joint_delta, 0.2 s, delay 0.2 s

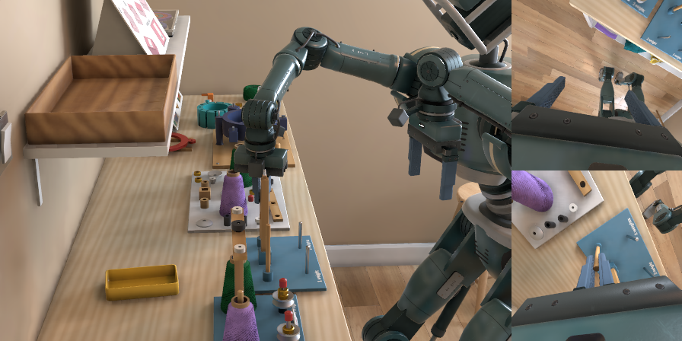R joints 109 16 -119 78 -68 80 -4, 510 -101 131, -7 -12 -99, -85 52 -1, 9. L joints 127 71 -93 125 -61 109 -122, 307 286 301, 0 0 -100, 0 -100 0, 110. Torso joints 337. Base. Camera 962 1451 830, -25 -90 -36, -96 27 0

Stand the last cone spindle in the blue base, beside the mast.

R491499497500494491502491 B500500500
